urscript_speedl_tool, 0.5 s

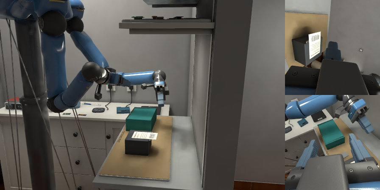R -103 236 1141, 44 38 82, 88 -2 -47, 76. L 92 348 1172, -1 45 -89, -14 -88 -45, 0. Base. Camera 562, 0 25 97, 100 0 0

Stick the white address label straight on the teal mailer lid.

speedl(in_tool([-0.084, -0.003, 0.033, 0.00, 0.00, 0.00]), a=5) # right
rq_move(48) # right
speedl(in_tool([-0.011, -0.078, 0.040, 0.00, 0.00, 0.00]), a=5) # left
rq_move(255) # left
set_base([0.000, 0.000, 0.000])
